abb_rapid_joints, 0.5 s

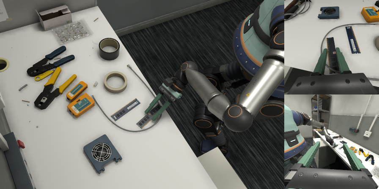R joints 46 32 -18 86 -52 90 -60, 438 -106 315, -22 97 -7, 97 23 4, 80. L joints 46 65 -79 116 -164 95 118, 418 431 14, 39 65 -65, 86 -51 1, 29. Torso joints 276. Camera 403 996 1016, 6 -54 -84, -96 -28 11
T_ROB_R: MoveAbsJ [46.2,32.0,-18.1,86.5,-52.2,89.6,-60.1], vmax, fine, tool0;
T_ROB_R: g_MoveTo 80.0;
T_ROB_L: MoveAbsJ [46.4,65.0,-78.8,116.1,-163.9,94.8,118.4], vmax, fine, tool0;
T_ROB_L: g_MoveTo 29.1;
Set_torso [275.8];

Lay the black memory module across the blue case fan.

T_ROB_L: MoveAbsJ [47.6,64.5,-77.8,114.4,-162.8,94.0,116.5], vmax, fine, tool0;
T_ROB_L: g_MoveTo 1.1;
